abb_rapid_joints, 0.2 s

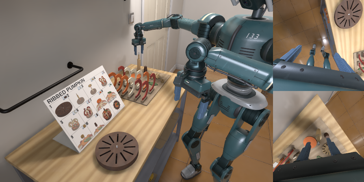R joints 96 102 -112 52 -81 77 -145, 172 -776 180, 0 0 -100, -100 -7 0, 54. L joints 91 30 -79 93 -88 101 -116, 476 109 327, 0 0 -100, 0 -100 0, 110. Torso joints 470. Base. Camera 884 462 719, -41 -73 -54, -87 49 -1
T_ROB_R: MoveAbsJ [96.2,102.2,-111.7,51.7,-80.9,77.0,-145.3], vmax, fine, tool0;
T_ROB_R: g_MoveTo 53.9;
T_ROB_L: MoveAbsJ [91.5,29.6,-79.5,93.1,-88.1,101.2,-116.1], vmax, fine, tool0;
T_ROB_L: g_MoveTo 110.0;
Set_torso [470.1];
Set_base [0.0,0.0,0.0];

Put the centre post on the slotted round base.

T_ROB_R: MoveAbsJ [100.2,100.2,-123.7,49.1,-75.0,71.1,-147.1], vmax, fine, tool0;
T_ROB_L: MoveAbsJ [91.5,29.6,-79.4,93.1,-88.0,101.2,-116.1], vmax, fine, tool0;
